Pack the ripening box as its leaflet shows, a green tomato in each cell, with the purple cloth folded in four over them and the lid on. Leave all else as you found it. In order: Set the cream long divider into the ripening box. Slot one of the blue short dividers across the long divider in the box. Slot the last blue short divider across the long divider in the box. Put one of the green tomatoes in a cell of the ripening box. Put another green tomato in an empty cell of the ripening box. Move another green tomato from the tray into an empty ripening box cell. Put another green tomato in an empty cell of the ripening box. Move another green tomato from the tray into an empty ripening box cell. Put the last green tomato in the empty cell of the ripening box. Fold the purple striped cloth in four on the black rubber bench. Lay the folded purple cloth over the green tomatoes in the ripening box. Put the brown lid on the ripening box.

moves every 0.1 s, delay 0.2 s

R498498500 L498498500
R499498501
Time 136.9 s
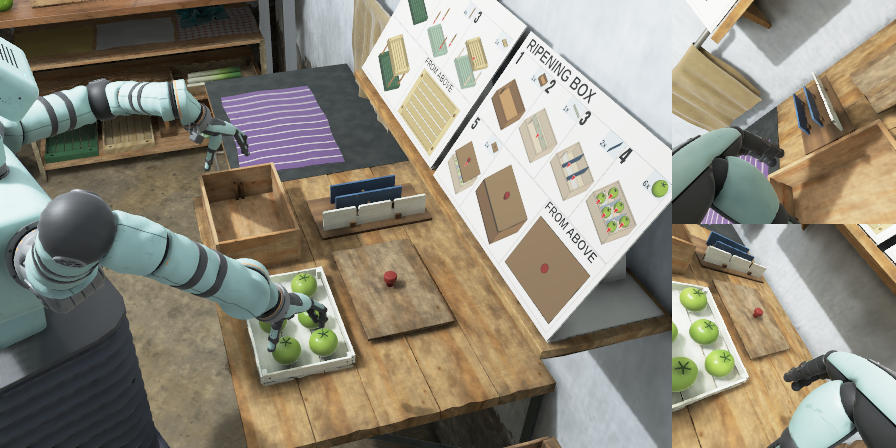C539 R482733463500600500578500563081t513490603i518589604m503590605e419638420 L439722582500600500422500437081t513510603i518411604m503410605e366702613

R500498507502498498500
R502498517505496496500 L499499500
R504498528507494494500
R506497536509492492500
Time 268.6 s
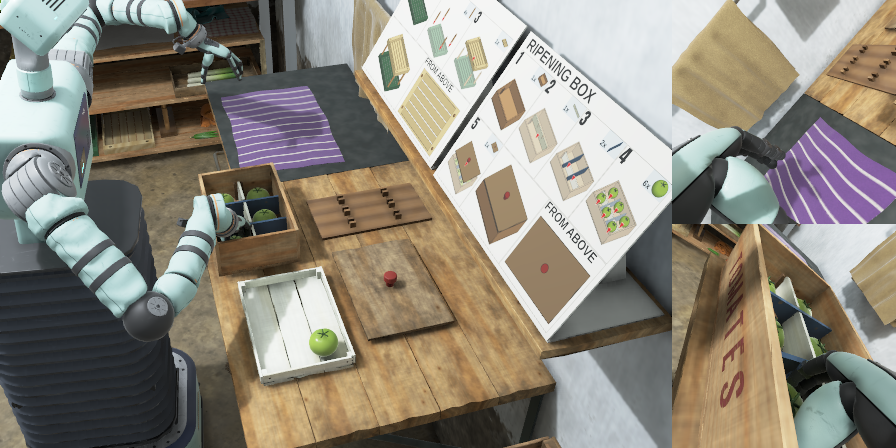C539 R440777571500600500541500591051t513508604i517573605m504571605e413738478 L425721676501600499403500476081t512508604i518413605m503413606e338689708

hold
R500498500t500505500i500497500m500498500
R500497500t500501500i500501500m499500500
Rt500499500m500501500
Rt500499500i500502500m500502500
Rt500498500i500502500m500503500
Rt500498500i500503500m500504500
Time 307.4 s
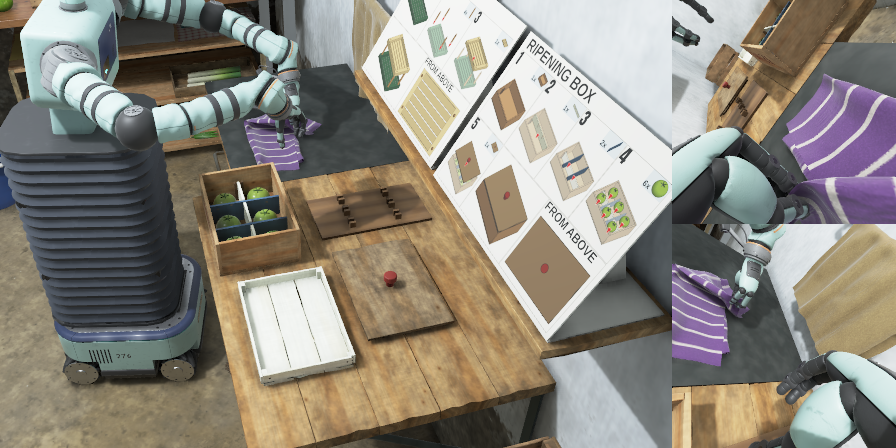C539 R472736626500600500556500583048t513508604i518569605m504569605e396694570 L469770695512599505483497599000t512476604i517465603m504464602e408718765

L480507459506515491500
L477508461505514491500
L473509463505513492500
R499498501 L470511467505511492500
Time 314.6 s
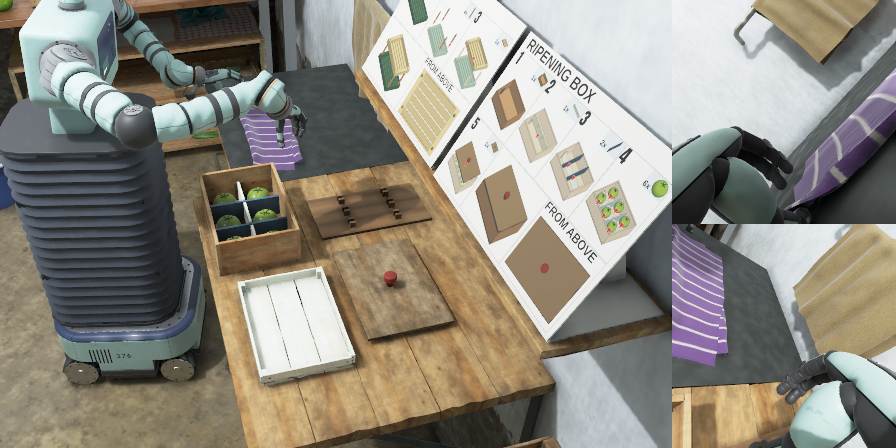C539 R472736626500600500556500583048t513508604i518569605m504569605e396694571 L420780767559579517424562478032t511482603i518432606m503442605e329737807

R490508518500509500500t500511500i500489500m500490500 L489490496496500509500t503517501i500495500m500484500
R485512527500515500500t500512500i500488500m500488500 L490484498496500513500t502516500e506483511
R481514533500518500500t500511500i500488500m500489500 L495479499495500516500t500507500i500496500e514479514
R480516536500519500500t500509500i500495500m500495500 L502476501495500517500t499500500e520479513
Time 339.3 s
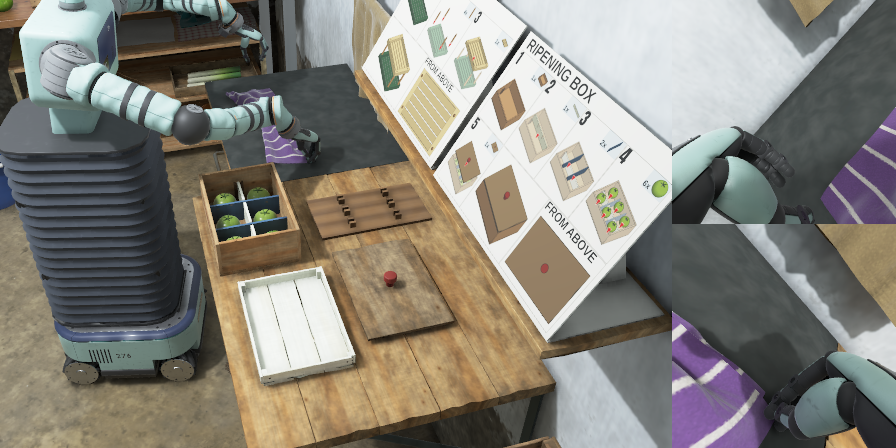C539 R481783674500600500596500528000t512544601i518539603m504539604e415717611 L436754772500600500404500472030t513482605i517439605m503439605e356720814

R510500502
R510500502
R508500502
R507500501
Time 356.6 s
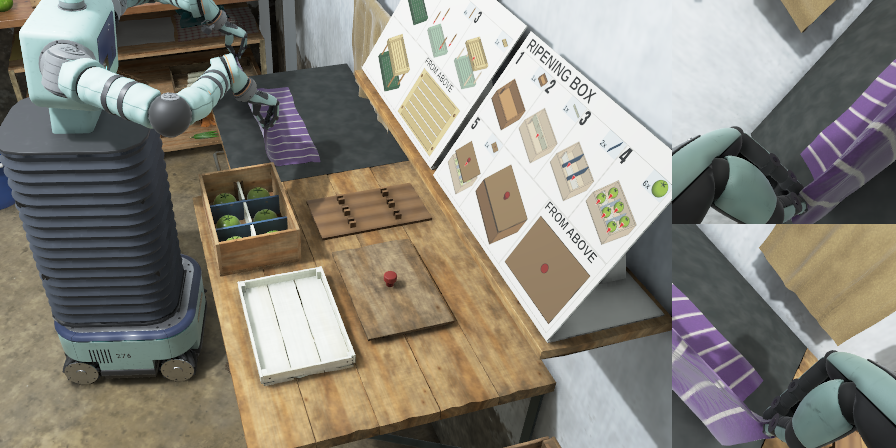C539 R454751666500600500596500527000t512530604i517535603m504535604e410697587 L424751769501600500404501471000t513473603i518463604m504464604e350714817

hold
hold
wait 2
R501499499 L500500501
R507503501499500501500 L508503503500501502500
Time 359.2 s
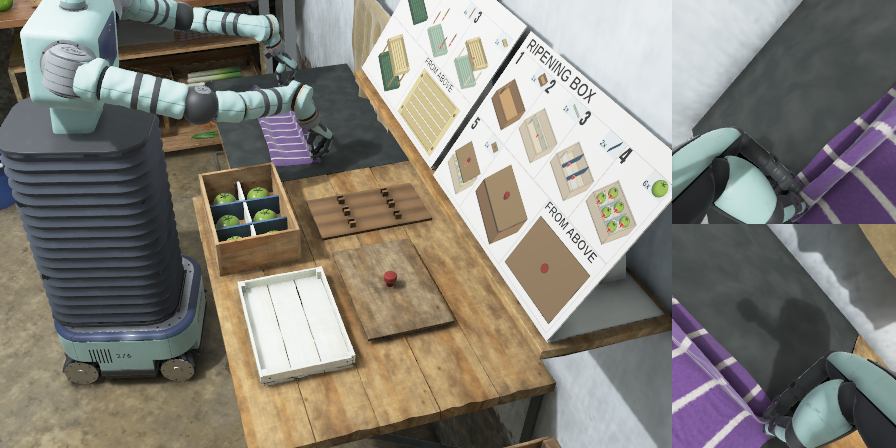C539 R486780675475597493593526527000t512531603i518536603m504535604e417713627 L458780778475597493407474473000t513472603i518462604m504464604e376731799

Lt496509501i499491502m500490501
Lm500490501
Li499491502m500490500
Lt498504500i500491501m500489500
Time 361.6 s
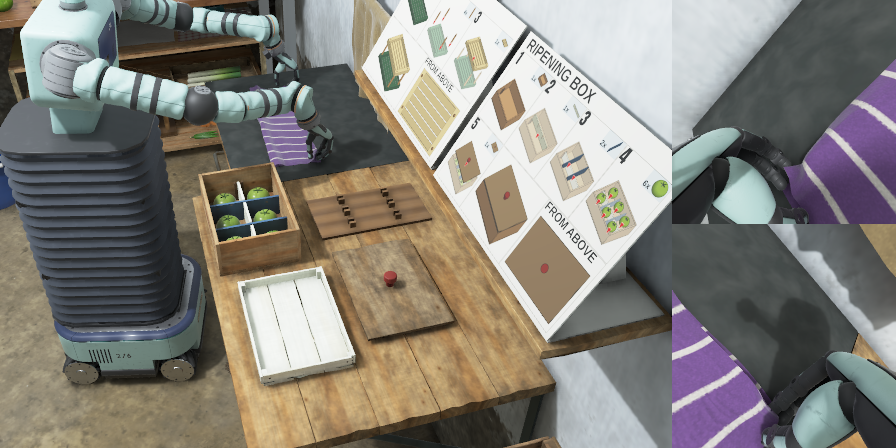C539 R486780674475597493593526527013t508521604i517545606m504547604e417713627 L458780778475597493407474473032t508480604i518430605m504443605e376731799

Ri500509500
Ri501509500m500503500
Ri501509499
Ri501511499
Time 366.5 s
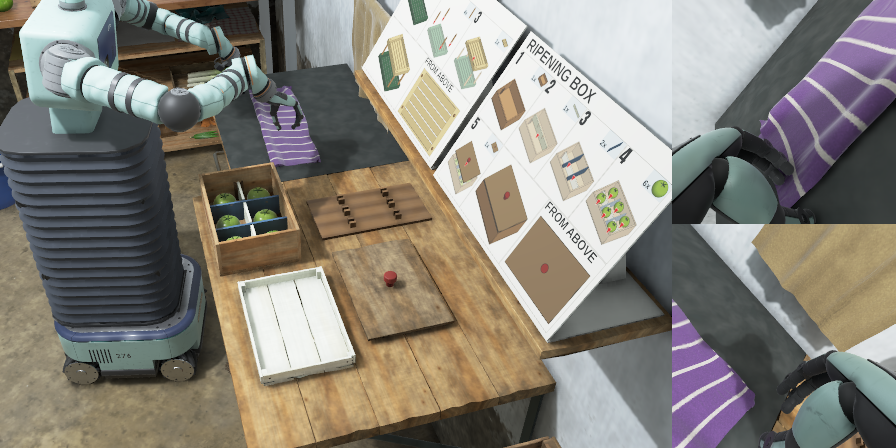C539 R466752669500600500596500528032t509520604i517569605m504558605e413697595 L431782772500600501403500477034t512484605i518437605m504437605e346734808

hold
Lt500494500i500505500m500504501
hold
Lt500494499m500504500
Lt500494500i500505500m500505500
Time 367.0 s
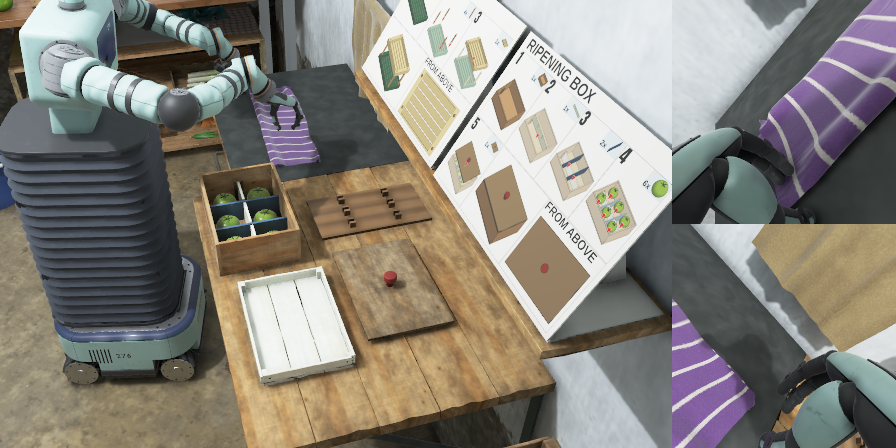C539 R466752669500600500596500528032t509520604i517569605m504558605e413698595 L431782772501600501403501477031t512482605i518438605m504438605e346734808

Li500505500m500505500
Li500505500m500505500
Lt500495500i500506500m500505500
Lt500495500i500507500m500505500
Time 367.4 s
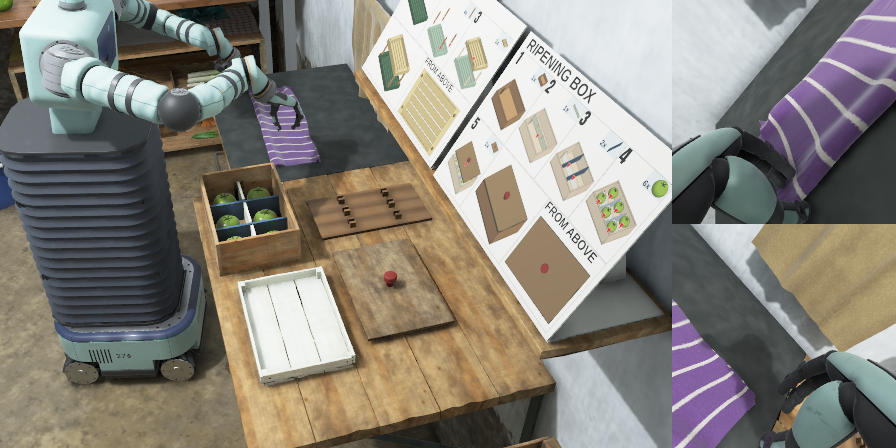C539 R466752669500600500596500528032t509520604i517569605m504558605e413698595 L431782772501600501403501477021t513475605i518442606m504442605e346734808

Lt500495500i500502500m500505500
Lt500495500i500501499m500505500
Lt500495500i500501499m500505500
Lt500495500m500506500
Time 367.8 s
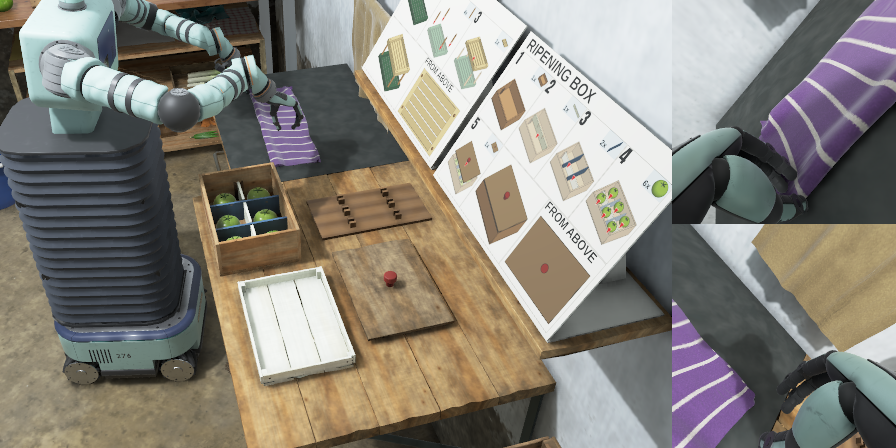C539 R466752669500600500596500528032t509520604i517569605m504558605e413698595 L431782772501600501403501477013t513470605i518443606m504447605e346734808

Lt500494500m500501500
Lt500494500
Lt500494499
Lt502485493i500511497m500507498
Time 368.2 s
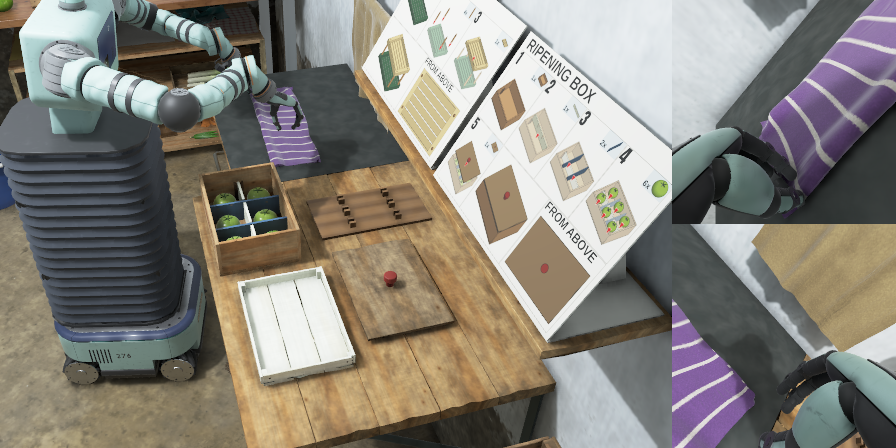C539 R466753669500600500596500528032t509520604i517569605m504558605e413698595 L431782771501600501403501477006t513464605i518443606m503448606e346734808

Lt504471484i499522492m500514495
Lt506464475i499527487m501518492
Lt505471479i499524488
Lt505473481i499523489m500512494
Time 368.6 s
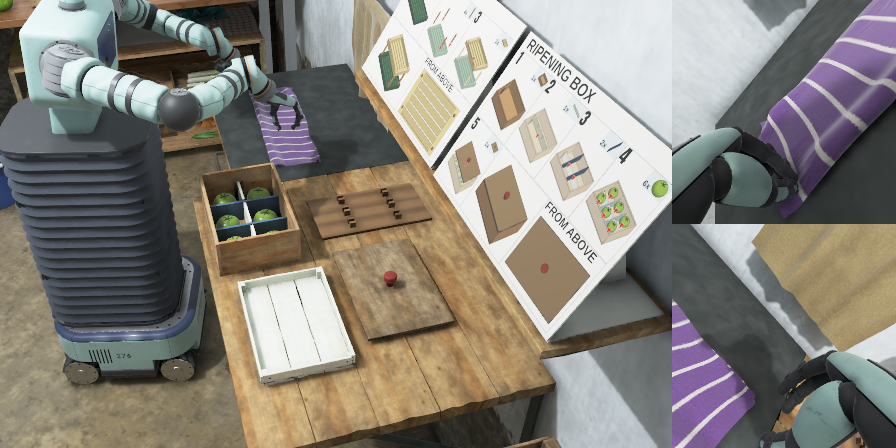C539 R466753669500600500596500528032t509520604i517569605m504558605e413698595 L431782771500600501403501477000t512452601i518449604m503453604e346734808

Lt504474481
Lt505474481
Lt507479484m502506497
Lt507481486i499515492m501503499
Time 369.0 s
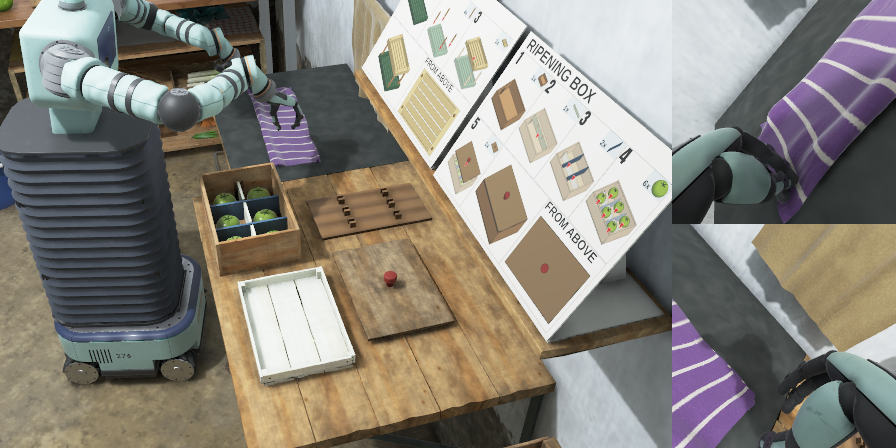C539 R466752669500600500596500528032t509520604i517569605m504558605e413698594 L431783771500600501403500477000t510444597i517455602m503461600e346734808

hold
L499492499t507482486
L499486499t506488490i498510495
L499481500t506489491i498510495m501503499
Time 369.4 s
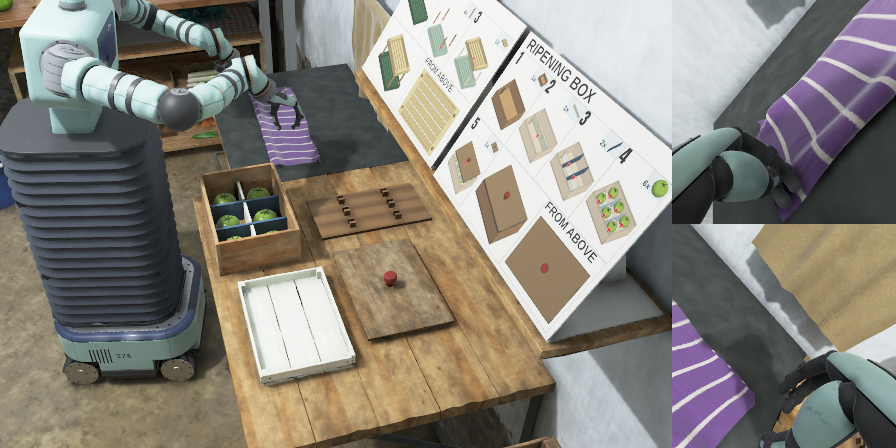C539 R466752669500600500596500528032t509520604i517569605m504558605e413698594 L431783771500600500403500477000t512437593i518461599m503463600e346734809

L499479500t505490492
L499482499t505490493
L500487499t503494493i498510495
L500493500t503494492
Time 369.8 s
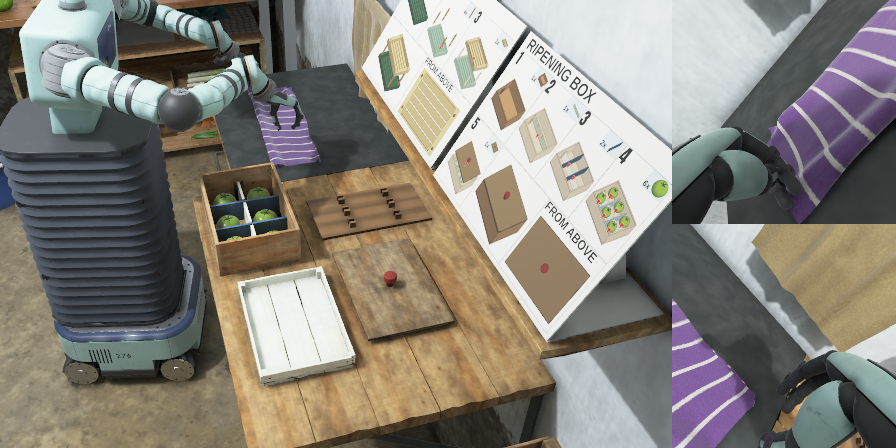C539 R466752669500600500596500528032t509520604i517569605m504558605e413698594 L431775772500600500403500477000t514436592i518461600m505464600e347730811

L499497499t502495493i499510495m499501499
Lt500501501i500505498m498499501
Lt500507506i501500500m498496503
Lt501510508i502497501m498494503
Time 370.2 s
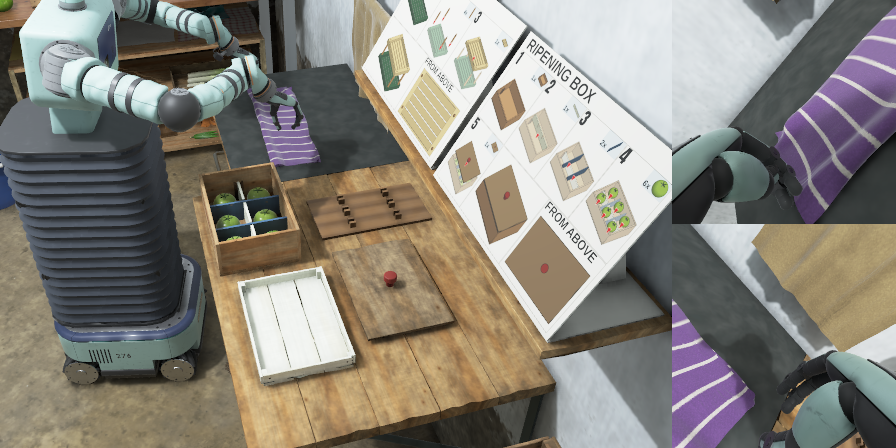C539 R466752669500600500596500528032t509520604i517569605m504558605e413698594 L431773771500600500403500477000t511437591i517463599m504466599e348730811

Lt499516509i501493502m499491503
Lt499527510i502485504m499483504
Lt498536509i501477504m499478503
Lt498536507i501478503m499483502
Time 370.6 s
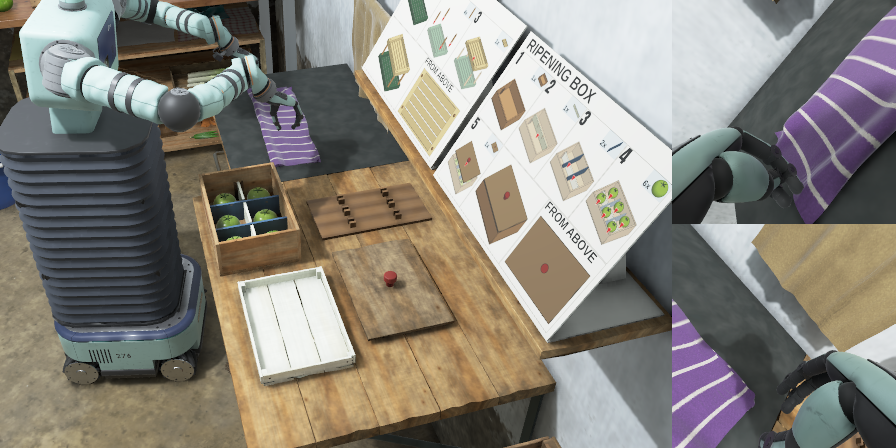C539 R466752669500600500596500528032t509520604i517569605m504558605e413698594 L431773771500600500403500477000t512445598i519460601m502459602e348730811

Lt500527503i499485502m501486501
hold
Lt501506499i498498500
Lt501503499
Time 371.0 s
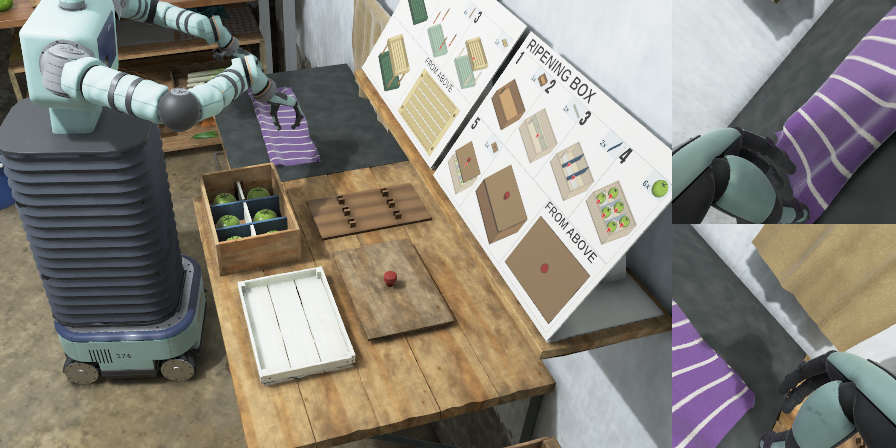C539 R466752669500600500596500528032t509520604i517569605m504558605e413698594 L431773771500600500403500477032t510482606i520436605m502438605e348730811

hold
hold
Lm501500500
Lt501500500i499500501
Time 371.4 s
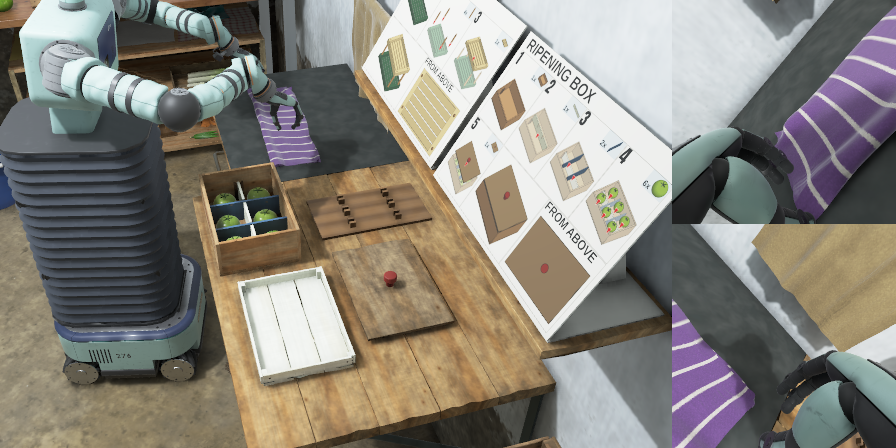C539 R466752669500600500596500528032t509520604i517569605m504558605e413698594 L431773771500600500403500477038t511486605i519435605m503435605e348730811

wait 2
L499504500500500496500
L499510500501500494500
L498515499501500495500
L499518499
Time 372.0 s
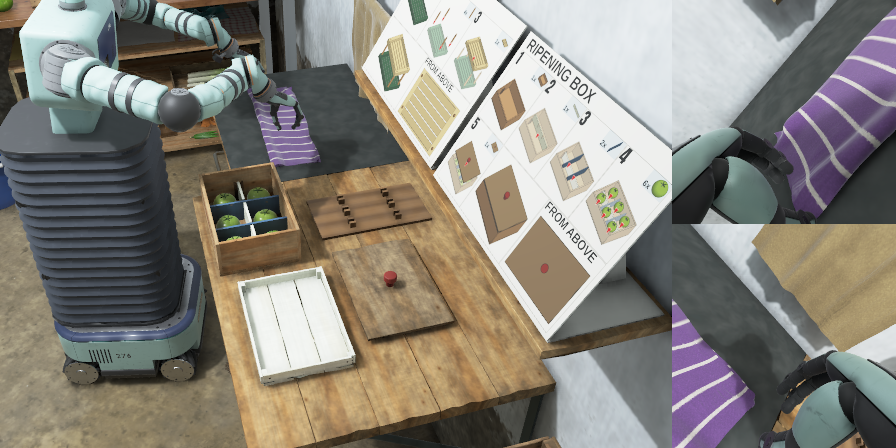C539 R466752669500600500596500528032t509520604i517569605m504558605e413698594 L431776772504600501403504477038t512486605i518435605m504435605e345732810

L499516499500500499500
L499510499500500499500
hold
L499502500
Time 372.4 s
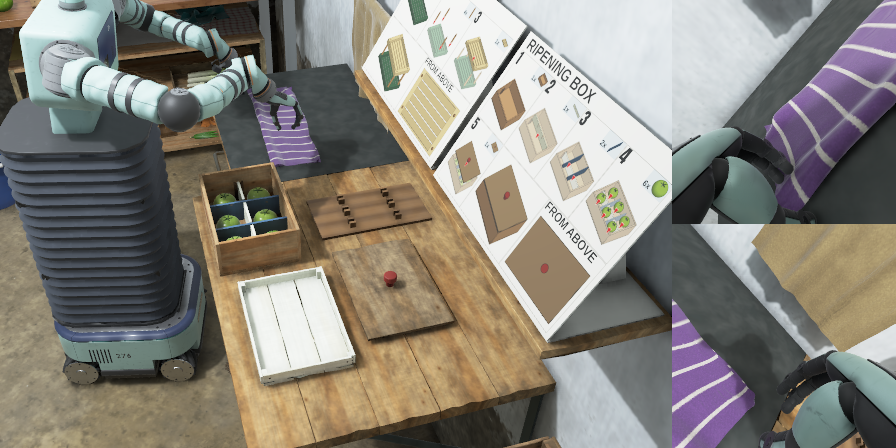C539 R466752669500600500596500528032t509520604i517569605m504558605e413697595 L431782771507600501403507477039t512486605i518435605m504435605e343735808

Lt501501500
hold
Lt501497500i500503500m500503500
Lt501495500i500505500m500505500
Li500505500m500505500
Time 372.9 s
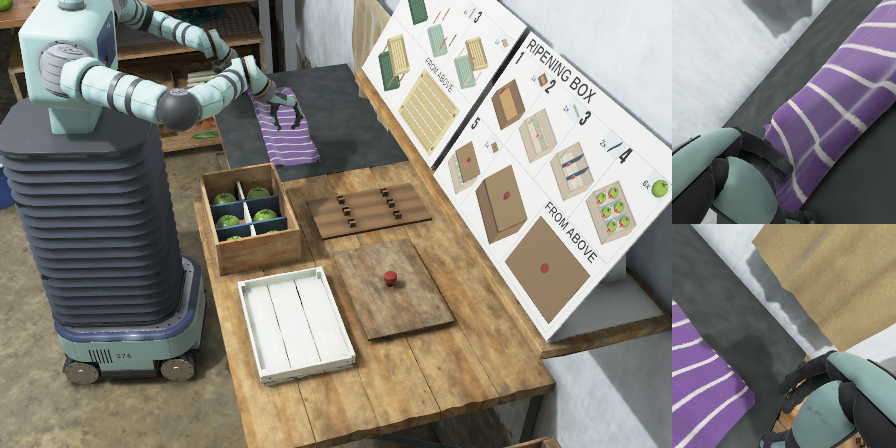C539 R466752669500600500596500528032t509520604i517569605m504558605e413698595 L431782771507600501403507477038t512486605i518436606m504435605e344735808

Lt501495500i500506500m500505500
Lt501494500i500506500m500505500
L500501500i500506500m500505500
Lt501494500i500506500m500506500
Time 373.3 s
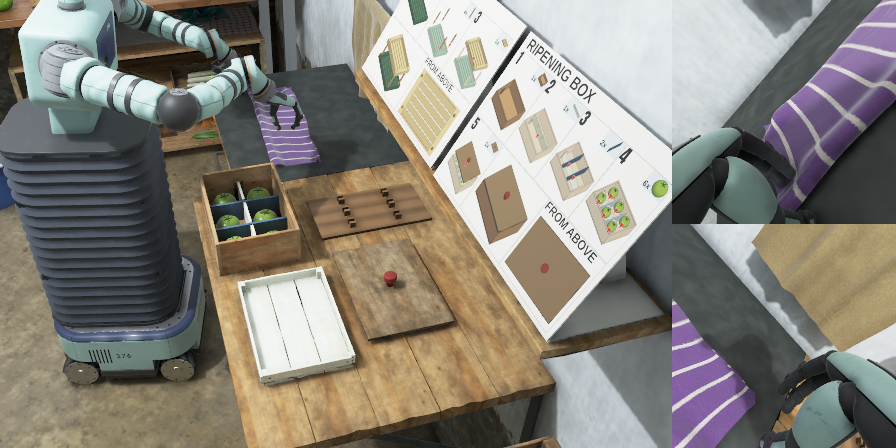C539 R466752669500600500596500528032t509520604i517569605m504558605e413698595 L431782771507600501403507477030t512485605i518443606m504442606e344735808

Lt501493500i500506500m500506500
Lt501492500i500506500m500506500
Lt501491499i500506499m500506499
Lt501489499i500506500m500506500
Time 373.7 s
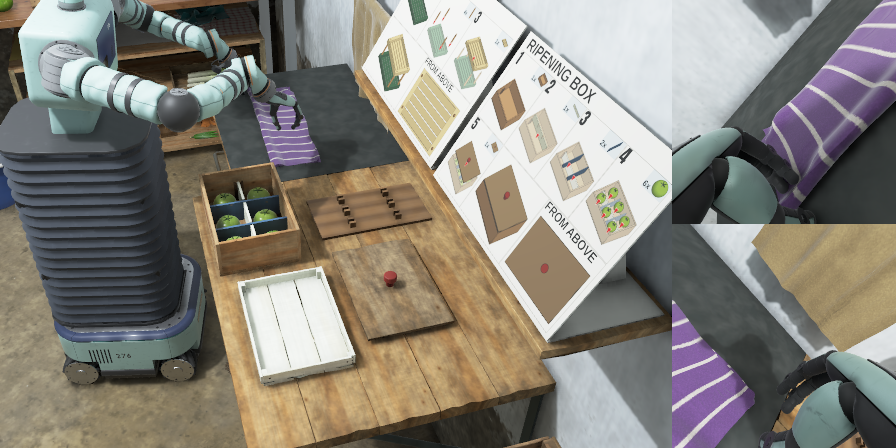C539 R466752669500600500596500528032t509520604i517569605m504558605e413698595 L431782771507600501403507477023t512485605i518450606m504448606e343735808

Lt501489499i500506500m500506500
Li500505500m500505500
Lt501490499i500507498m500506499
Lt500490499m500506499
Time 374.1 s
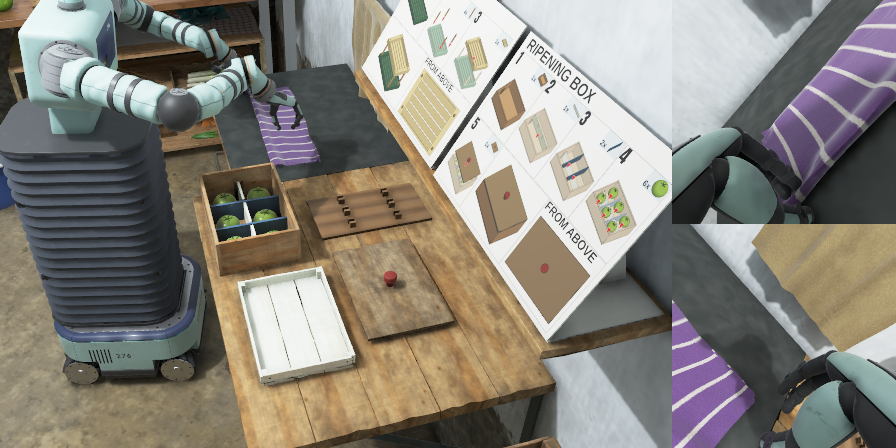C539 R466752669500600500596500528032t509520604i517569605m504558605e413698595 L431782771507600501403507477012t512480605i518456606m504455606e344735808

Lt500490499m500505500
Lt500491499m500504500
Lt500491499
Lt500491499m500501500
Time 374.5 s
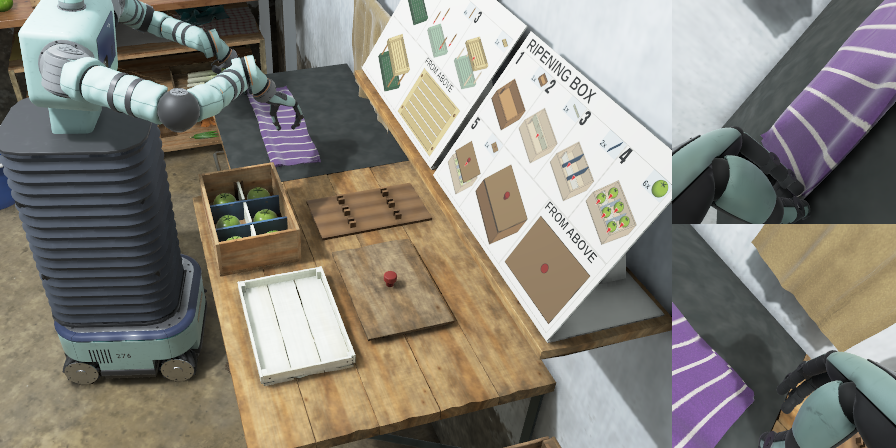C539 R466752669500600500596500528032t509520604i517569605m504558605e413698595 L431782771507600501403507477001t512474605i518461604m504460605e343736808

Lt501490499
Lt501488497m500503499
L500498500t503473489i498512494m501509495
L500494500t506460478i497522488m502514492
L499488500t507457473i496525484m502516490
L498482500m503515491
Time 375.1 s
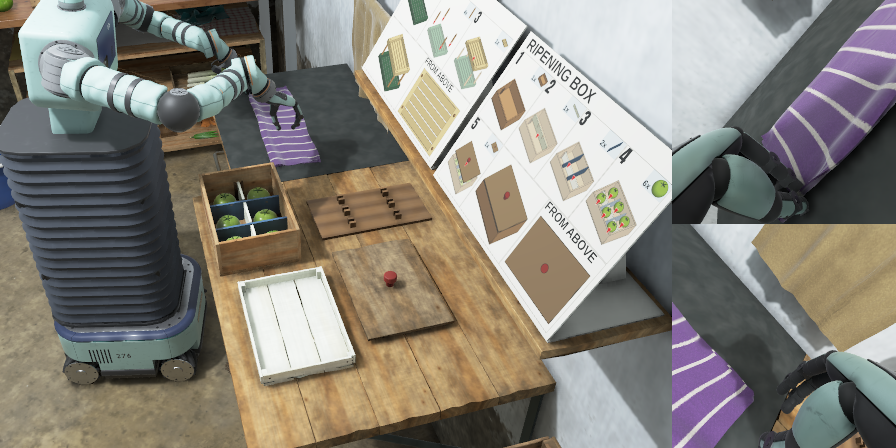C539 R466753669500600500596500528032t509520604i517569605m504558605e413698595 L431782771507600501403507477000t512471606i518460605m503460606e344735808

L498479499
L499482499
L499488499
L499494500
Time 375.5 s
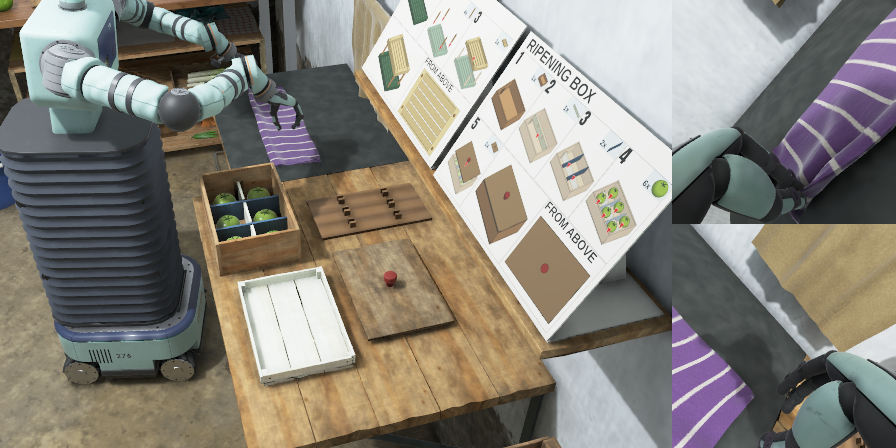C539 R466752669500600500596500528032t509520604i517569605m504558605e413697594 L431775771507600501403507477000t513468605i518460605m503463605e344732810

hold
hold
L499498499
hold
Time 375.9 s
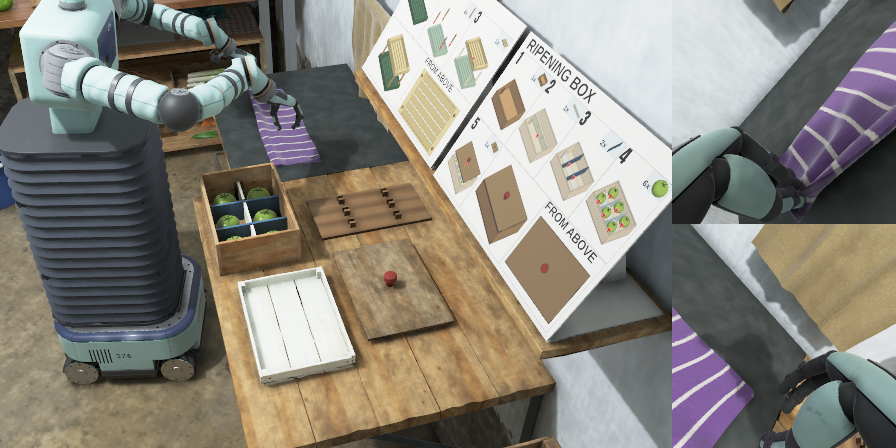C539 R466752669500600500596500528032t509520604i517569605m504558605e413698594 L431773771507600501403507477000t513468605i518459605m503463605e345731810

R501496494500497500500t504492500i500497500m500509500 L504496497501503499500
R503491484500492500500t504489500i501500500m500512500 L514492493503507496500
R507486473501486500500i500501500 L524488488505513493500
R510482462501479501500 L532485483506518492500
R512479455500476501500i500501500 L536485480506522493500
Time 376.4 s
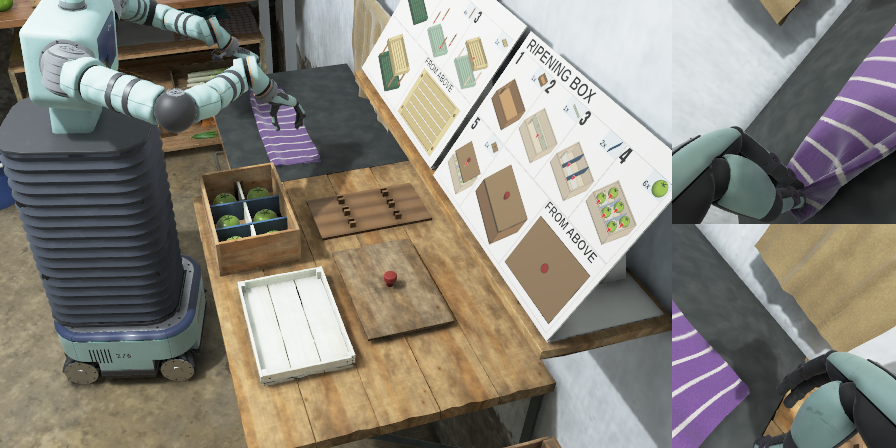C539 R468749663500600500592500539045t512511604i518569605m504568605e410696588 L437770769513599504402513488000t513468605i518460605m503463605e349732810

R513477454500475500500 L538487478504525496500
R512478457500476499500 L538491476502527501500
R511480462500478499500 L537495474501528506500
R508483469500482500500 L537497472501529509500
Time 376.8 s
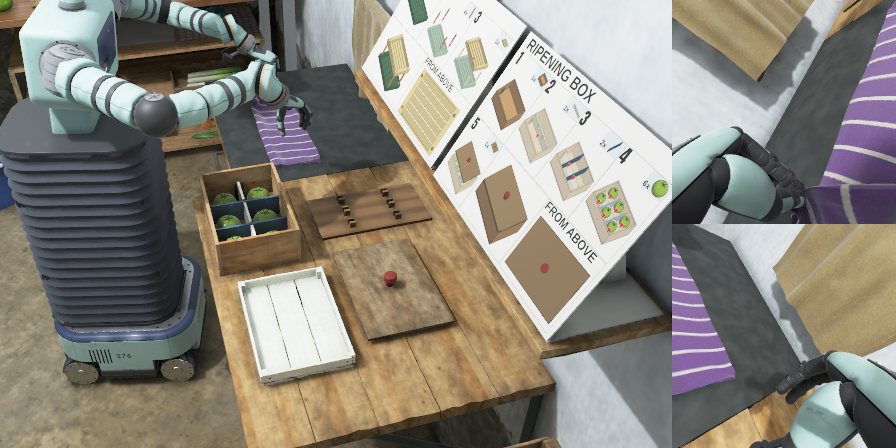C539 R473740644500600500572500569048t512509604i518570605m504570605e403692578 L454766759519598505405517525000t513468605i518459605m503463605e364727808

R504488479500487500500 L537497471501529510500t505461475
R502493488500492500500 L535497469500529509500
L531498465501528506500
L524500462502527503500i496527483
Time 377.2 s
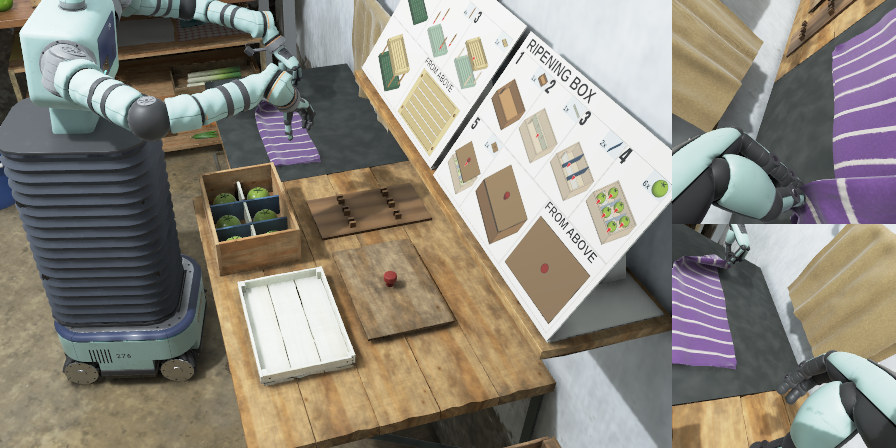C539 R477735634500600501556499583048t512509604i518570605m504570605e402692576 L470766746506600501423504564000t514466604i518459605m503463605e386721797

L518502459502525501500
L514502456502522499500
R498498500 L511503455502521497500
L506505455503520496500
